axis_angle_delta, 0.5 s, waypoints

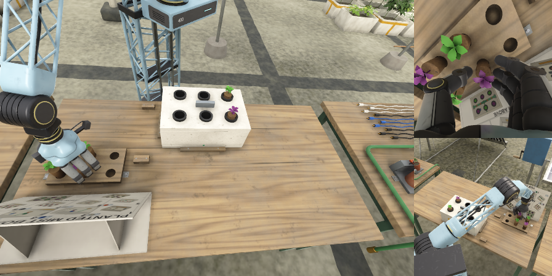R 382 -765 73, 2 1 -100, 100 7 2, 44, tips 0 -35 176, 30 32 178, 0 32 178, -30 32 178. Camera 859 -771 716, -30 51 -81, 77 63 12

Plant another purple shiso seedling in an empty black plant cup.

position: 0.0 0.0 -0.2; rotation: -0.91 -0.40 0.11 0.1; gripper: 1.7; thumb: 0.0 0.9 -0.1; index: 0.0 -0.6 0.0; middle: 0.0 -0.7 -0.1; ring: 0.0 -0.6 0.0
